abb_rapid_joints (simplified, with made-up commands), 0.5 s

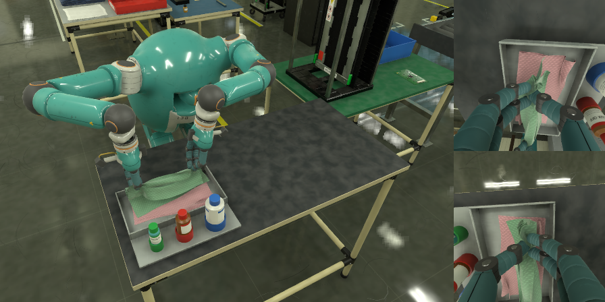R joints 122 93 -78 99 107 -98 -140, 500 -360 108, -6 0 -100, -99 9 6, 0, tips 0 -8 147, 12 5 148, -12 5 148. L joints 131 17 -67 57 -79 90 66, 517 -180 108, -7 -24 -97, 99 -9 -5, 0, tips 0 7 146, 12 -6 147, -12 -3 148. Torso joints 322. Base. Camera 1188 -483 798, -64 40 -66, 52 85 1
T_ROB_R: MoveAbsJ [122.0,92.6,-77.6,98.8,107.2,-98.1,-139.6], v10, fine, tool0;
T_ROB_R: g_MoveTo 0.0;
T_ROB_R: Set_thumb [0.0,-7.8,146.6];
T_ROB_R: Set_index [11.5,4.7,147.7];
T_ROB_R: Set_middle [-11.5,4.9,147.7];
T_ROB_L: MoveAbsJ [131.1,16.7,-66.9,57.4,-79.3,89.6,65.7], v10, fine, tool0;
T_ROB_L: g_MoveTo 0.0;
T_ROB_L: Set_thumb [0.0,7.1,146.4];
T_ROB_L: Set_index [11.5,-5.6,147.4];
T_ROB_L: Set_middle [-11.5,-3.4,147.5];
Set_torso [321.8];
Set_base [0.0,0.0,0.0];

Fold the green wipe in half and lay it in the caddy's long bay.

T_ROB_R: MoveAbsJ [123.3,93.3,-76.3,99.5,107.5,-99.6,-139.0], v20, fine, tool0;
T_ROB_R: Set_thumb [0.0,11.2,137.0];
T_ROB_R: Set_index [11.5,-10.1,140.9];
T_ROB_R: Set_middle [-11.5,-9.6,141.0];
T_ROB_L: MoveAbsJ [132.5,16.8,-66.6,57.7,-78.9,90.7,66.5], v20, fine, tool0;
T_ROB_L: Set_thumb [0.0,-10.1,137.9];
T_ROB_L: Set_index [11.5,7.9,141.1];
T_ROB_L: Set_middle [-11.5,10.6,141.0];
Set_base [0.0,0.1,0.0];
